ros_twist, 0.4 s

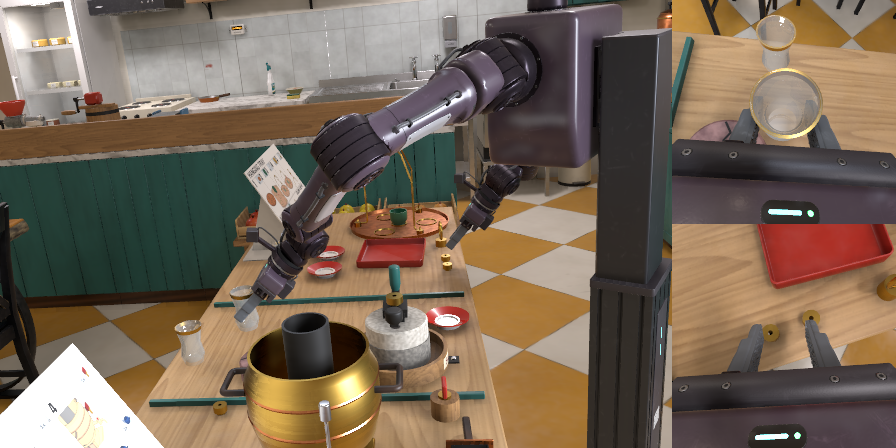R 362 -181 74, 59 18 -79, 29 -96 0, 44. L 527 420 106, 61 37 -71, 52 -86 0, 43. Base. Camera -385 1242 651, 59 -75 -30, -80 -59 -10

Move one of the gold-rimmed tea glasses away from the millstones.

right_twist: {linear: {x: 0.000, y: 0.000, z: 0.000}, angular: {x: 0.00, y: 0.00, z: 0.00}}
right_gripper: {position: 0.044}
left_twist: {linear: {x: 0.010, y: -0.221, z: -0.034}, angular: {x: 0.01, y: -0.01, z: -0.47}}
left_gripper: {position: 0.040}
cmd_vel: {linear: {x: 0.000, y: 0.000}, angular: {z: 0.000}}
